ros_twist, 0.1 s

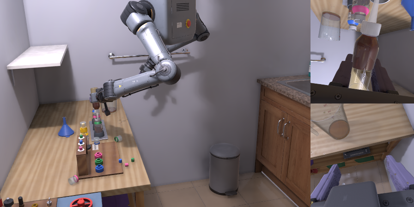R 403 -240 173, 48 43 -77, 67 -74 0, 94. L 295 296 209, 82 -45 -35, 50 87 6, 38. Base. Camera -899 1491 717, 53 -79 -31, -84 -55 -3

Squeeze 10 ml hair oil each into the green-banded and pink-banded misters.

right_twist: {linear: {x: 0.000, y: 0.000, z: 0.000}, angular: {x: 0.00, y: 0.00, z: 0.00}}
right_gripper: {position: 0.094}
left_twist: {linear: {x: 0.000, y: 0.000, z: 0.000}, angular: {x: 0.00, y: 0.00, z: 0.00}}
left_gripper: {position: 0.029}
cmd_vel: {linear: {x: 0.000, y: 0.000}, angular: {z: 0.00}}
